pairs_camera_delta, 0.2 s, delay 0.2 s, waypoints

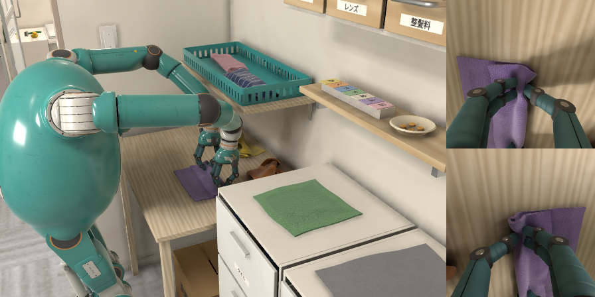R 2 129 1676, -12 92 38, -92 5 -40, 4, tips 0 -10 145, 12 10 147, -12 12 147. L -64 66 1815, -12 92 36, 91 -5 41, 7, tips 0 12 143, 12 -12 145, -12 -12 145. Base. Camera 868, -3 -90 -43

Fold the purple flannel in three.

R: position x=-4 y=-10 z=-9 rotation rx=+1.8 ry=+1.5 rz=-3.3 grip=-3 thumb thumb_x=+0 thumb_y=+15 thumb_z=-7 index index_x=+0 index_y=-14 index_z=-6 middle middle_x=+0 middle_y=-14 middle_z=-6 | L: position x=-6 y=-12 z=-7 rotation rx=+1.1 ry=+1.4 rz=-3.6 grip=-7 thumb thumb_x=+0 thumb_y=-12 thumb_z=-5 index index_x=+0 index_y=+8 index_z=-3 middle middle_x=+0 middle_y=+10 middle_z=-3 | base forward=+1 left=+0 turn_left=+0.0
